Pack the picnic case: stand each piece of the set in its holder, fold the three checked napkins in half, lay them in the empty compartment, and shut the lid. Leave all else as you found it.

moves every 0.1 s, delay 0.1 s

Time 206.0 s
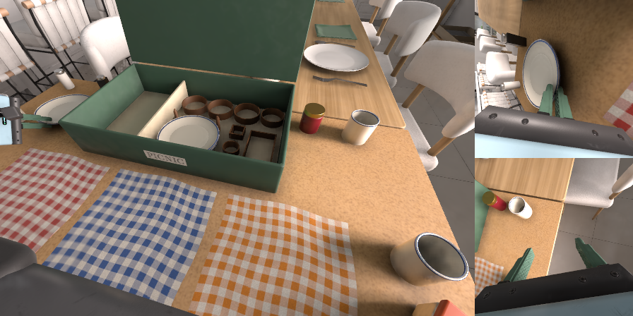C551 R614554308492591541598500518081e634532215 L363595358511567574490574434007e350545241 E514550

hold
hold
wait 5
L500499500
L500497500
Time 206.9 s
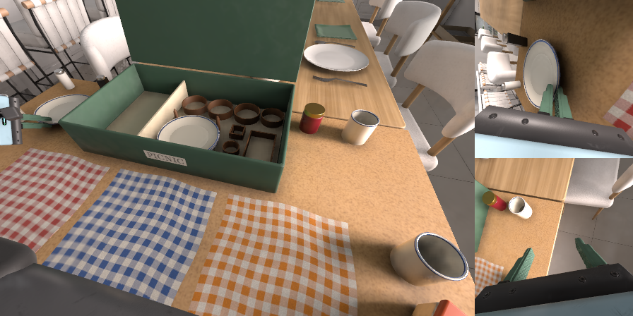C551 R614554308492591541598500518081e634532215 L363595358511566574490575434006e350545241 E514550

L500494500
L500492499
L500488499
L500485500
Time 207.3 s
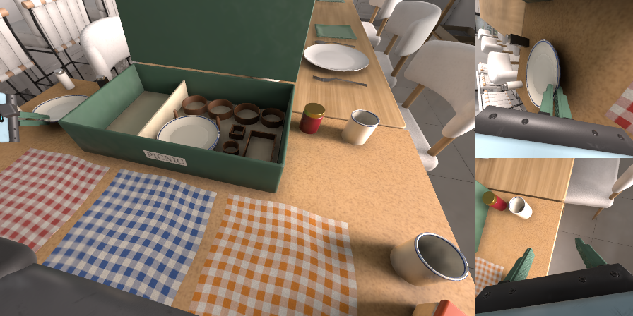C551 R614554308492591541598500518081e634532215 L363593357511567574490575434005e349545240 E514550

L500482501
L501477501
L500476500
L500477500
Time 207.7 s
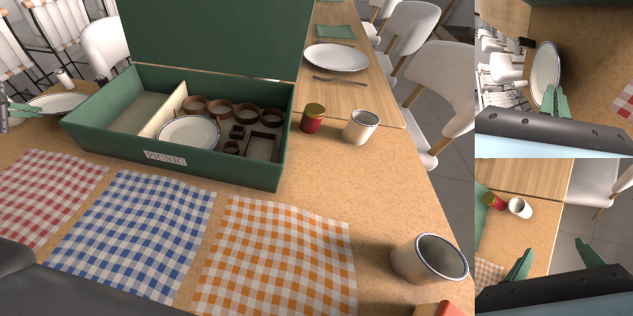C551 R614554308492591541598500518081e634532215 L363585357511568573490574433004e349545240 E514550

L500482501
L501488501
L500494500
L500498500501500500500
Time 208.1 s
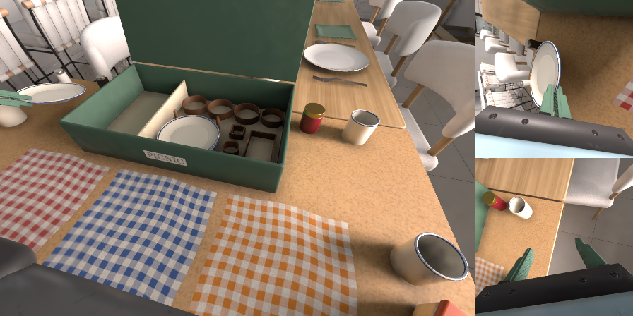C551 R614554308492591541598500518081e634532215 L363577357511567573490574433004e349544240 E514550

hold
hold
L501490500500499500500
L502479499500498500500
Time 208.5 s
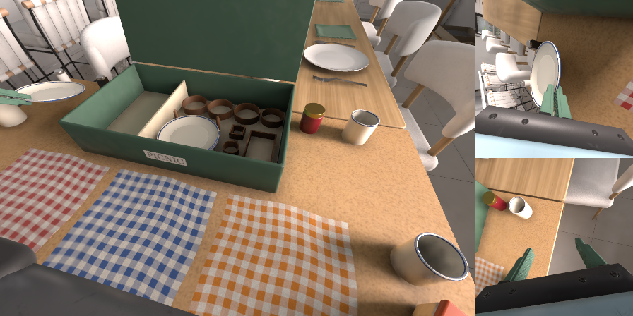C551 R614554308492591541598500518081e634532215 L363577357511567573490574434004e349544240 E514550

L504470499500498500500
L505465499501497500500
L509466498501496500500
L513471496500495500500
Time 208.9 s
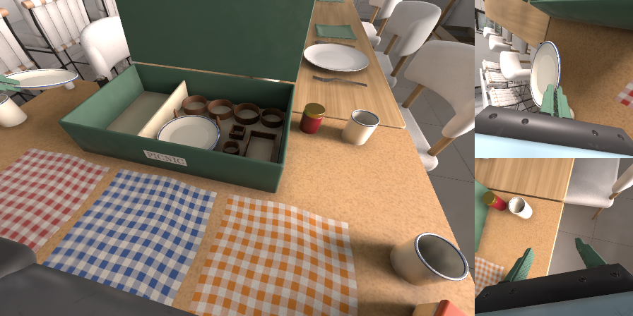C551 R614554308492591541598500518081e634532215 L364565357508567574492574433004e350543241 E514550

L521480494500493500500e500500506
L528488492500491500500e500500506
L533494491500490500500e501498508
L536497490500490500500e502496509
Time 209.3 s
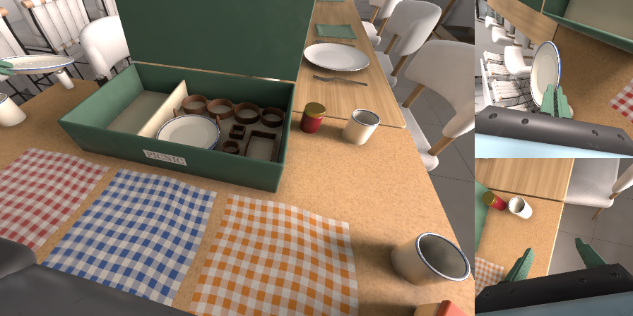C551 R614554308492591541598500518081e634532215 L373555354500567574500574433004e350542243 E514550

L536500489500490500500e504495513
L537500489500490500500e505495517
L537499489500490500500
L536499489500490500500
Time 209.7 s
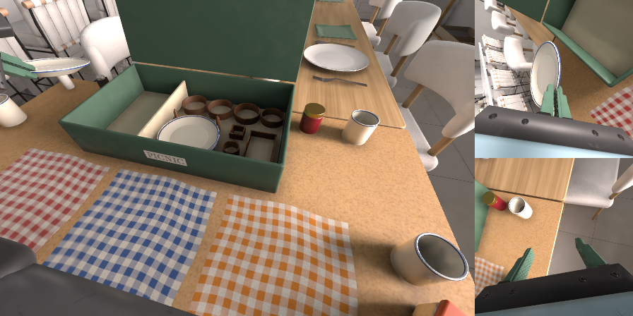C551 R614554308492591541598500518081e634532215 L389555349488567573510574434004e352541249 E514550

L537499489500489500500
Re499500500 L536500490500489500500e515487532
L537500491500490500500
L538499491500490500500e524484536
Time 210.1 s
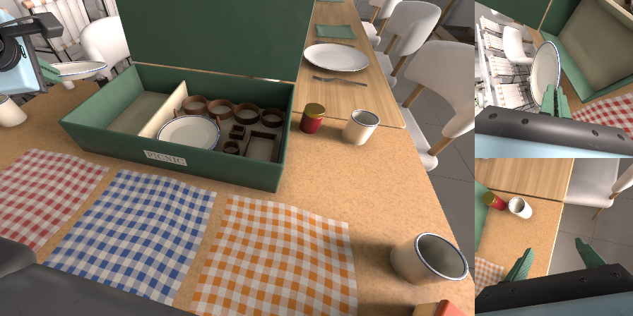C551 R614555308492591541598500518081e634532215 L405555345477567570521574436004e357537262 E514550

L537501492500489500500
L537499493501489500500
L537500493501488500500
L538500494502488500500e540482535
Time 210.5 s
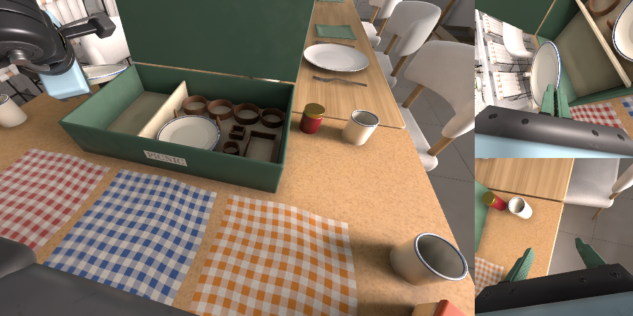C551 R614555308492591541598500518081e634533215 L422555341465567566531574441004e369531279 E514550

L538500495502488500500e542477530
L538500495502487500500e546472526
L538500496502488499500e548469520
L538500496502488499500e550468515
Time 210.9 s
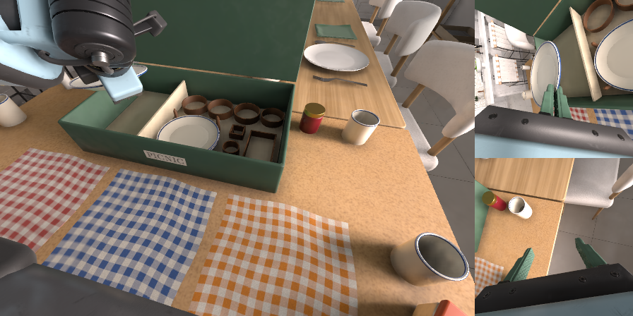C551 R614554308492591541598500518081e634532215 L441555338452565558544576451004e393517294 E514550

L538501495501487499500e553472512
L539501496501488500500e553479510
L539500496502488500500e553483507
L538501496502488499500e553485503
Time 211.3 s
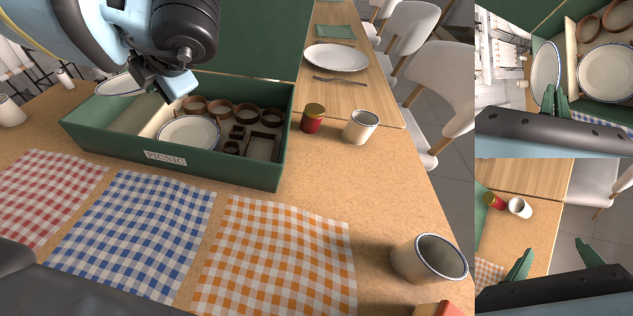C551 R614555308492591541598500518081e634533215 L456555336443565551552576461004e411509298 E514550

L539501495502488499500e552488500
L539501495502488500500e552494499
L534506496502488500500e547499498
L527512498502490500500e539502497
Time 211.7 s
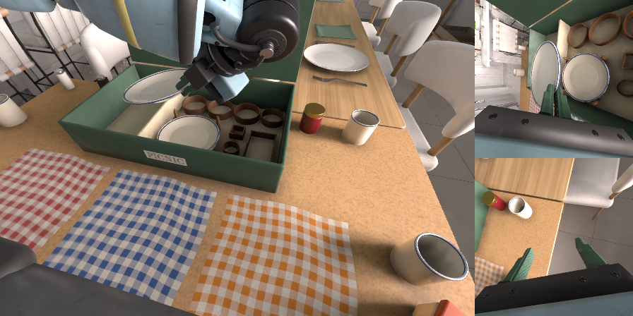C551 R614555308492591541598500518081e634533215 L473556334435564540559576473004e434504299 E514550

L517520499501492500500e530503497
L507525500500494500500e519505499
L501522501500496500500
L500516501
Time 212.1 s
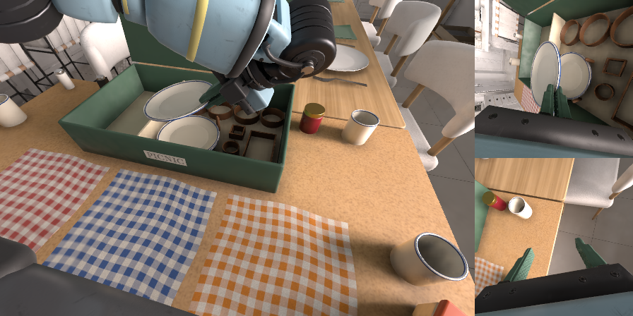C551 R614554308492591541598500518081e634533215 L481564333430564532562577483004e448506298 E514550

L500508500500499501500
hold
hold
hold
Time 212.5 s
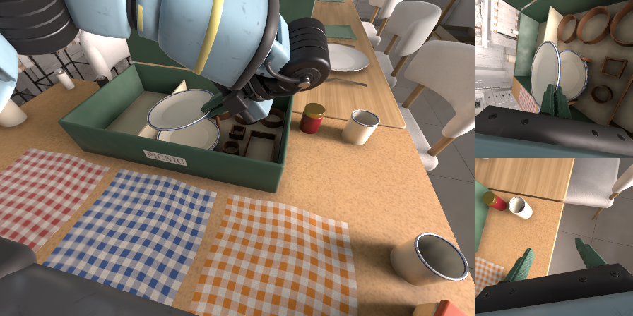C551 R614554308492591541598500518081e634533215 L481569333429564530562577484004e449508299 E514550

L500501500
L500503500
L500505500
L500505500
L500505500
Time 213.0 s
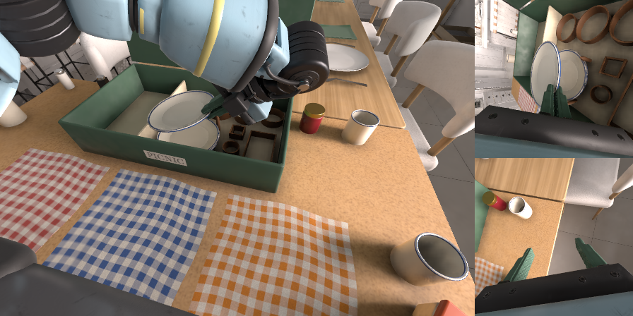C551 R614554308492591541598500518081e634533215 L481570333429564530562577484004e449509299 E514550

L499505500
L499506500
L500506500
L501505500
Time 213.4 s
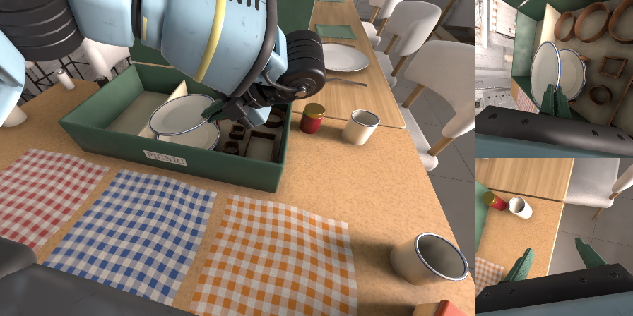C551 R614554308492591541598500518081e634533215 L481573333429564530562577484004e449510300 E514550

L500505500
L500505500
L500505500
L500505500
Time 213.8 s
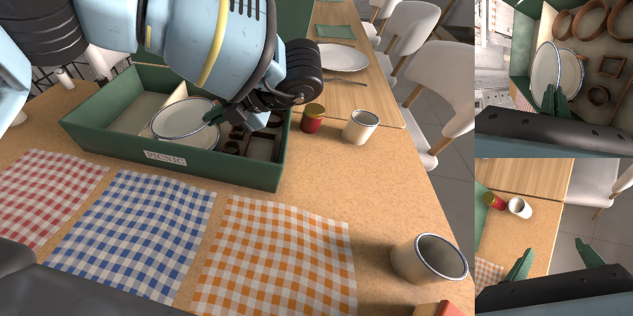C551 R614554308492591541598500518081e634533215 L481575333429564530562577484004e450512300 E514550

L500505499
L500505499
L500505500
L500506500
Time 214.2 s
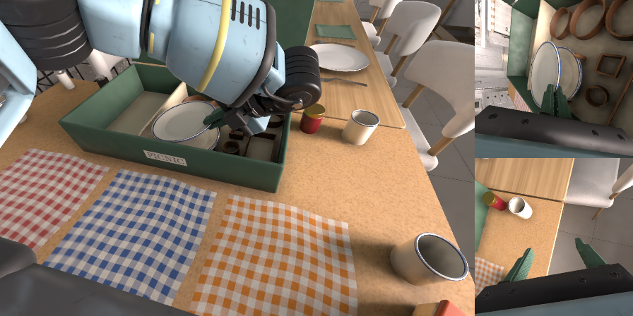C551 R614554308492591541598500518081e634533215 L481577333429564530562577484004e450513301 E514550

L500506500
L500505500
L500504500
L500505500
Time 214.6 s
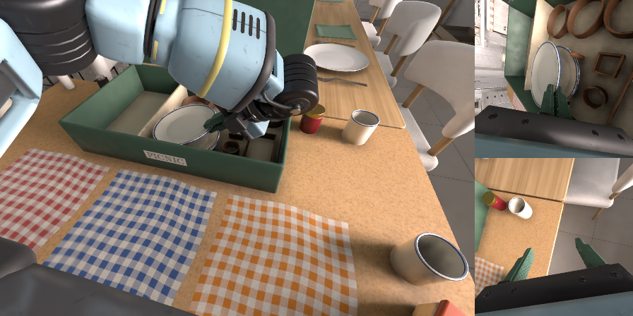C551 R614554308492591541598500518081e634533215 L481580333429564530562577484004e450515301 E514550

L500506500
L500505500
L500505500
L500505500
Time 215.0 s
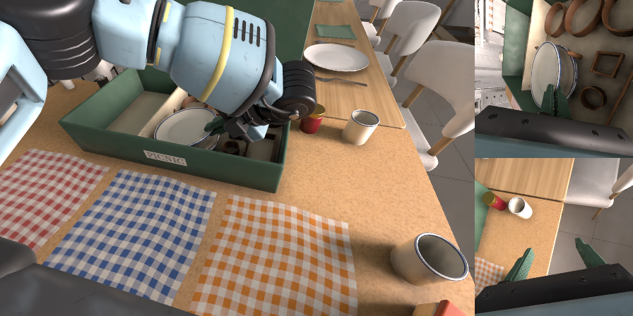C551 R614554308492591541598500518081e634533215 L481582333429564530562577484004e451516301 E514550

L500503500
L500502500
L500502500
L500502500
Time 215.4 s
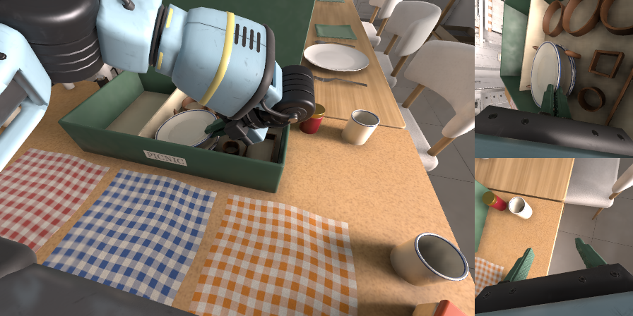C551 R614554308492591541598500518081e634533215 L481584333429564530562577484004e451517302 E514550

L500501500
L500502500
L500502500
L500502500
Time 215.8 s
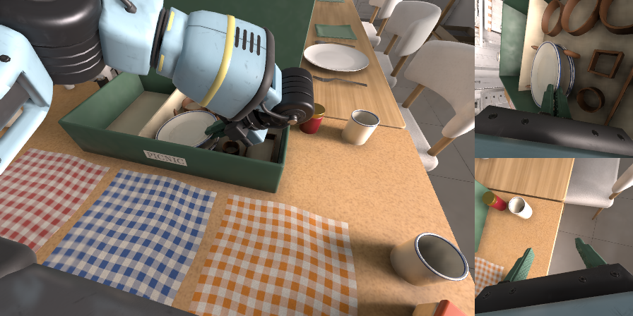C551 R614554308492591541598500518081e634533215 L481585333429564530562577484004e451518302 E514550

L500502500
L500503500
L500503500
L500503500
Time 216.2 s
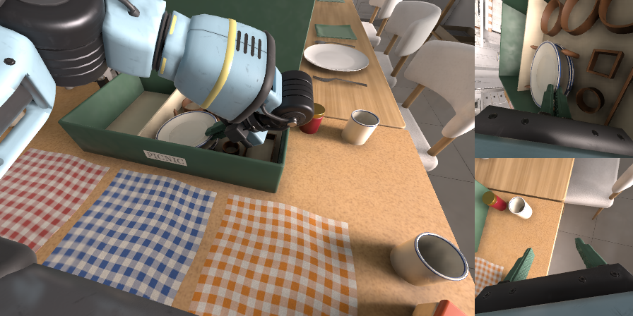C551 R614554308492591541598500518081e634533215 L481586333429563531561577484004e452518302 E514550

hold
L500502500
L500500500
hold
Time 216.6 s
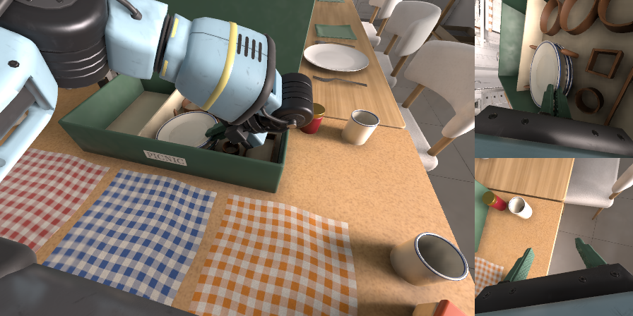C551 R614554308492591541598500518081e634533215 L481587333429563531561577484004e452519302 E514550

hold
hold
hold
hold
L500500500500500499510
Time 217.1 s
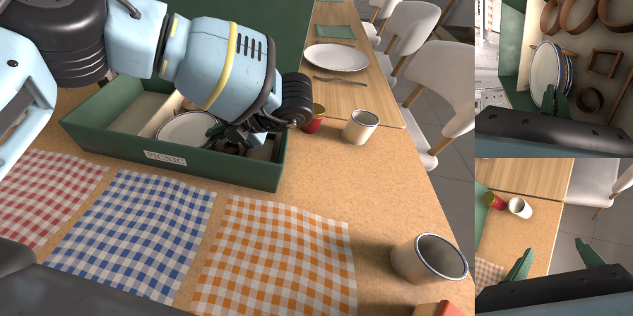C551 R614554308492591541598500518081e634533215 L481587333429563531561577484004e452519302 E514550

L500501500500500499508
hold
hold
L499500500500500500506
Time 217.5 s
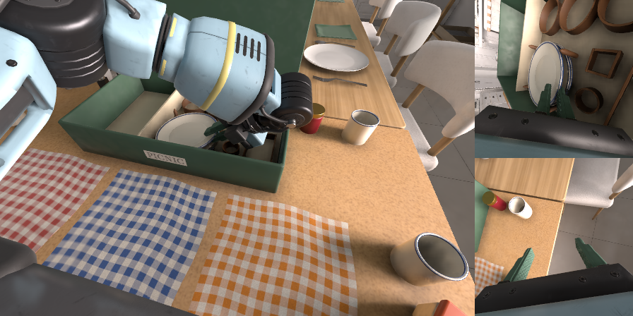C551 R614554308492591541598500518081e634533215 L481587333429564531562577484012e451519302 E514550

hold
L500500500
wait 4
L501499499
L503498499
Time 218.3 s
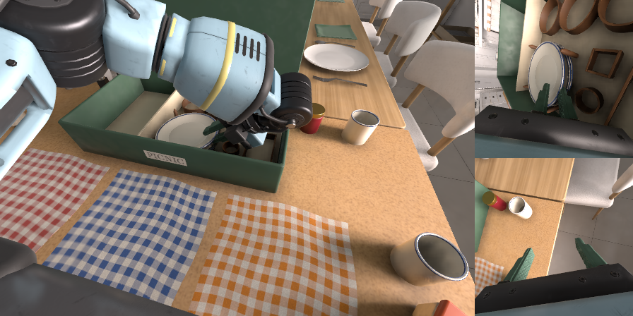C551 R614554308492591541598500518081e634533215 L481587333429564531562577484018e451519302 E514550

L503497499
L503497499
L503497498
L504497498
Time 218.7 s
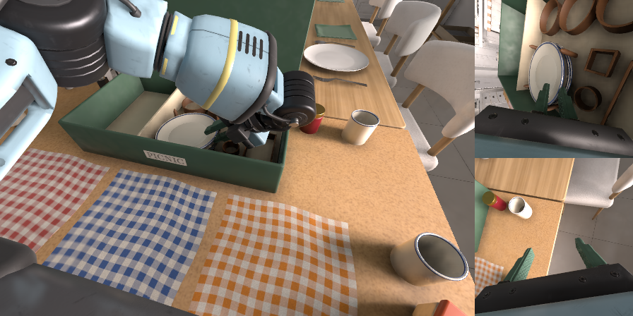C551 R614554308492591541598500518081e634533215 L482586333429564531562577484018e452518302 E514550

L504496498
L504496498
L504496498
L505493498
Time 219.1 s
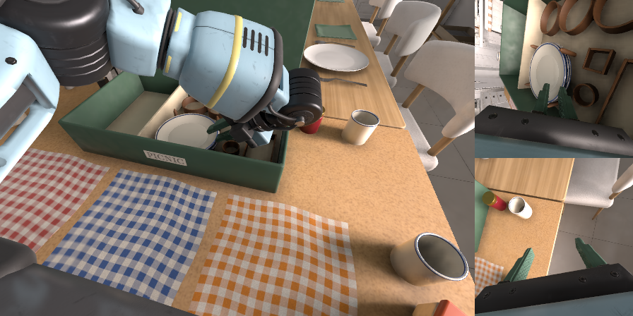C551 R614554308492591541598500518081e634533215 L484584332429564531562577484018e453518301 E514550

L506488498
L506484498e507484492
L504479498e507479490
L503476499e502482492
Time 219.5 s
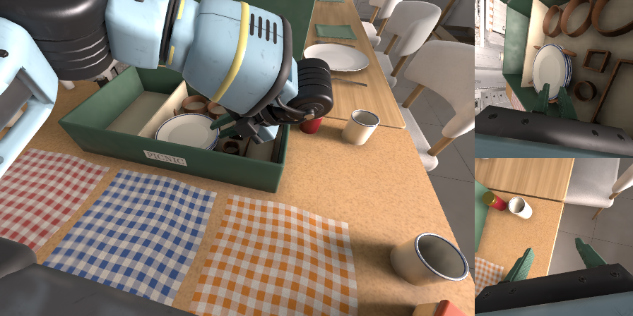C551 R614554308492591541598500518081e634533215 L486580331429564531562577484018e455514299 E514550

L502476500
L501480500
L500489500
hold
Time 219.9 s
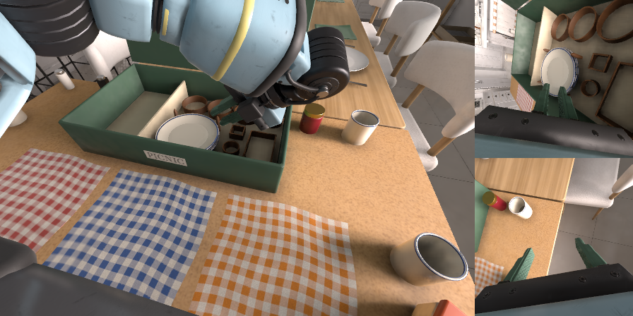C551 R614555308492591541598500518081e634533215 L487570331429564531562577484018e455508297 E514550

hold
L495493501498503499503
L490484502496507498509
L484477503495511496500
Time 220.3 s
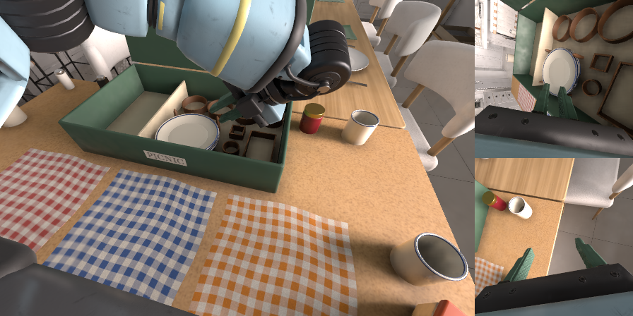C551 R614555308492591541598500518081e634533215 L487568331430564531562576482019e454506296 E514550

L480474503494512495506
L474477503494511493500
L468484503496509492507
L462492503498505490500
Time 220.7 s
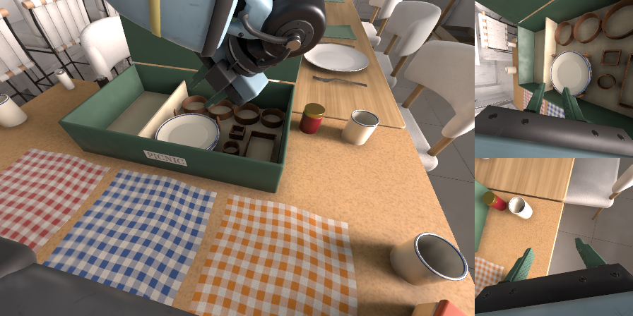C551 R614555308492591541598500518081e634533215 L476556333443573537564568463039e430497295 E514550

L457498503500502488506
L454502503501501487500e431517494
L454503503500500487507e431528493
L453503504500500486500e434534488
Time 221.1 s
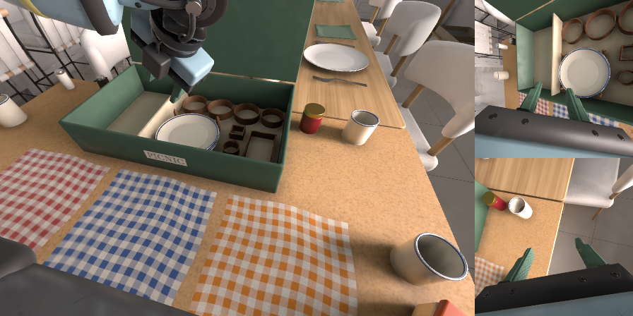C551 R614555308492591541598500518081e634533215 L459555334457581539572557461046e409500293 E514550

L454502504501501487507e437535481
L454502503501501487500e444537477
L454501503500500487506e448537472
L453502503500500487500e454536468
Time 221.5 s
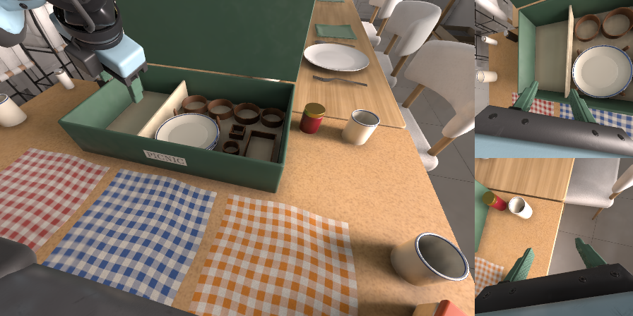C551 R614554308492591541598500518081e634533215 L439556336475588540582541460060e380515285 E514550

L453502503501501487507e460534465
L454501503501501487500e466531464
L455501503501501487507e472525463
L454501504501500487500e477518462
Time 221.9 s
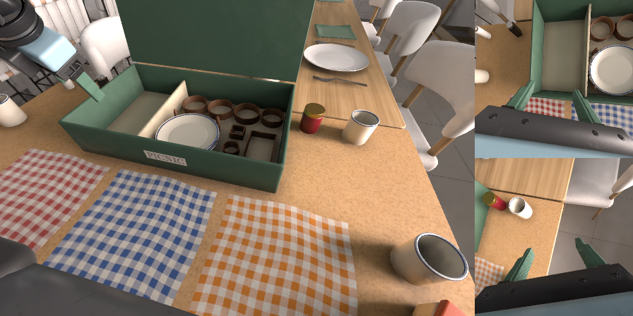C551 R614555308492591541598500518081e634533215 L418557337494591541588524459073e362531270 E514550

L455500503501500487505
L458500503501501488500
L463500503501501490500
L472500502501500492500
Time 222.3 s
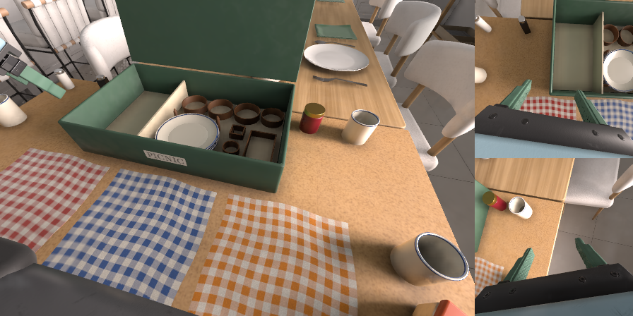C551 R614554308492591541598500518081e634533215 L398557339512590542591507459085e354538255 E514550

L482500501500500495500
L491500501500500497500
L497500501500500499503
hold
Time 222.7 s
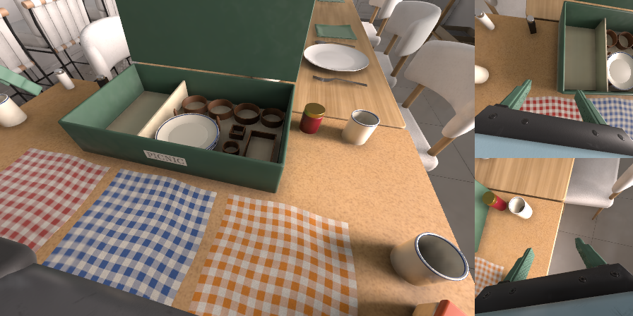C551 R614554308492591541598500518081e634533215 L389557339520588542591499458085e352540250 E514550

hold
hold
hold
E492499
E472496
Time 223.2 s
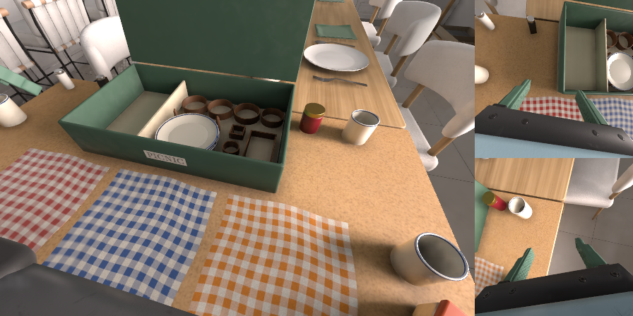C551 R614554308492591541598500518081e634533215 L389557339520588542591499458088e352540250 E514550

E450493
E443492
E457494
hold
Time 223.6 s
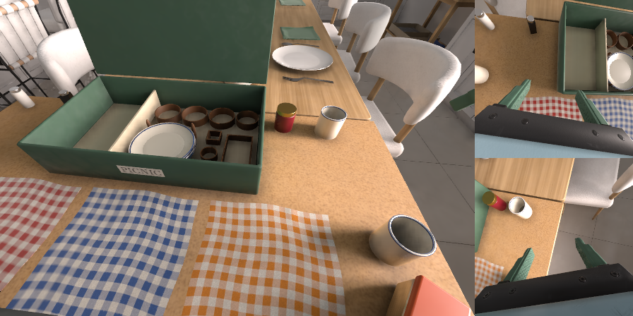C549 R599555326486591539594500534081e634533238 L371557320513588545596499474088e350541225 E505549

hold
hold
hold
hold
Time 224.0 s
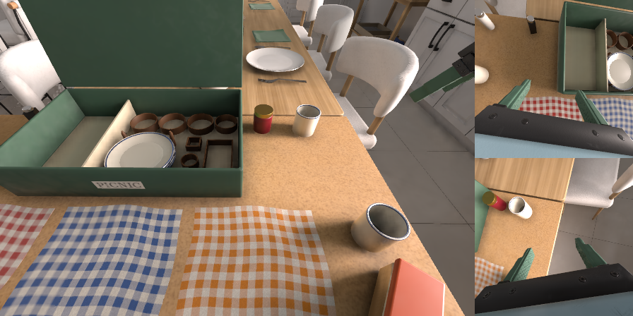C549 R590555334482591538591500542081e632533249 L364557309509588546598499482088e351541213 E500548

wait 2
B500502500
B500506500
B500511500
B500516500
B500520500
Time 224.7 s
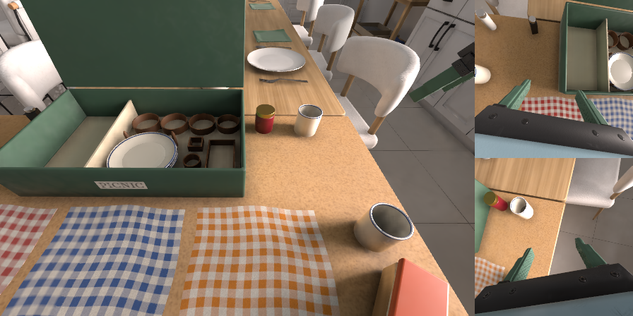C549 R590555334482591538591500542081e632533249 L364557309509588546598499482088e350541213 E500548

B500524499
B500528499
B501530500
B501533500
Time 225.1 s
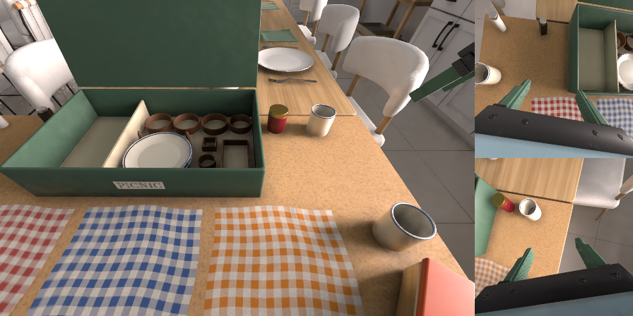C549 R590555334482591538591500542081e632533249 L364557309509588546598499482088e350541213 E500548

L500501500 B500534500
B500535499
B500536499
B500537500
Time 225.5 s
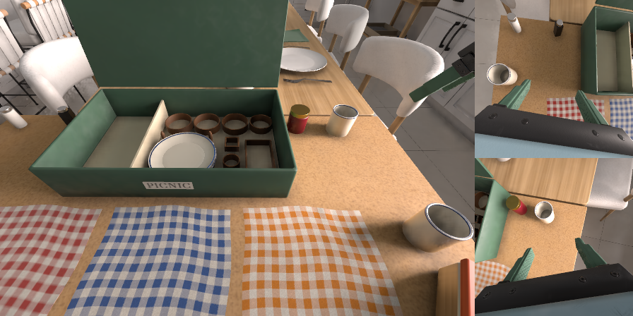C549 R590555334482591538591500542081e632533249 L364558309509588546598499482088e351541213 E500548

B500536500
B501535500
B501532499
B500530499
